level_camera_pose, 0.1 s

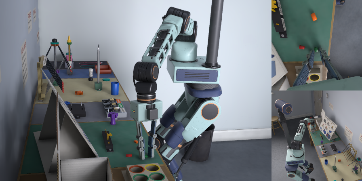R 59 559 1091, 5 99 -9, 89 0 45, 24. Base. Camera 1322, 1 30 96, 100 -4 0
R515640523505599491589500545024 B500500500

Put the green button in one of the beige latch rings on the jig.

R515640523505599491589500545014
